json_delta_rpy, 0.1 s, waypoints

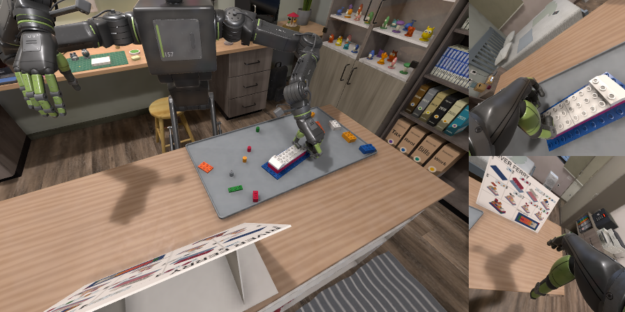R 482 -263 1116, 0 0 -100, 100 0 0, 96, tips 15 -12 123, 21 106 124, 4 106 125, -13 107 122, -28 104 102. L 495 410 837, 1 0 -100, -87 -50 -1, 28, tips 15 -18 106, 16 -79 108, 6 -44 74, -10 -40 66, -21 -39 59. Base. Camera 1009 51 1390, -69 13 -71, 17 99 1

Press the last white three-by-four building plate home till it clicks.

{"right": {"position": {"x": 1.1, "y": 1.0, "z": -0.3}, "rotation": {"roll": -0.1, "pitch": 0.1, "yaw": 0.0}}, "left": {"position": {"x": -5.0, "y": -0.7, "z": -20.2}, "rotation": {"roll": -0.3, "pitch": 0.5, "yaw": 0.0}, "grip": 0.32, "thumb": {"thumb_x": 0.4, "thumb_y": 2.0, "thumb_z": 1.2}, "index": {"index_x": -0.4, "index_y": 0.5, "index_z": 0.0}, "middle": {"middle_x": 0.0, "middle_y": -0.3, "middle_z": -0.5}, "ring": {"ring_x": 0.0, "ring_y": 0.0, "ring_z": -0.7}, "little": {"little_x": -0.5, "little_y": -0.3, "little_z": -0.9}}, "base": {"forward": 0.1, "left": -0.2, "turn_left": 0.0}}
